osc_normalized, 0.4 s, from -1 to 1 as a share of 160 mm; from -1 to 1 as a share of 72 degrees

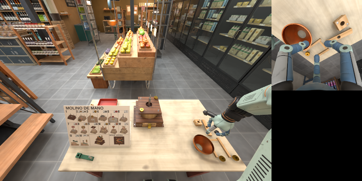R 327 -284 134, 1 0 -100, 35 -94 0, 49, tips 0 -33 146, 29 16 146, -28 16 146. Base. Head 0 41. Camera 59 210 717, 75 0 -66, 0 -100 0

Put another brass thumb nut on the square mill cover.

[-0.358, -0.444, -0.164, -0.002, 0.000, 0.152, 0.31, 0.000, 0.000, 0.000, 0.000, 0.000, 0.000, 0.000, 0.000, 0.000, 0.000, 0.000, 0.000, 0.000, 0.000]
